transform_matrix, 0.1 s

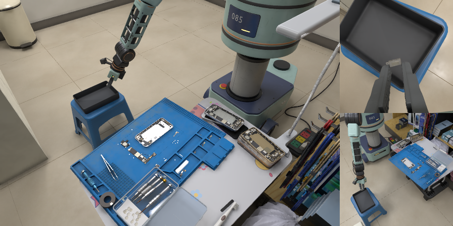R 602 -415 324, 40 -30 -87, -72 -69 -10, 16. Camera 945 521 1083, -44 -55 -71, -77 63 -1
matrix: 0.566 -0.721 0.400 0.602 -0.664 -0.686 -0.298 -0.415 0.489 -0.097 -0.867 0.324; gripper: 0.016

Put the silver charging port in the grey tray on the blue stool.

matrix: 0.563 -0.723 0.401 0.602 -0.662 -0.685 -0.305 -0.416 0.495 -0.095 -0.864 0.321; gripper: 0.014
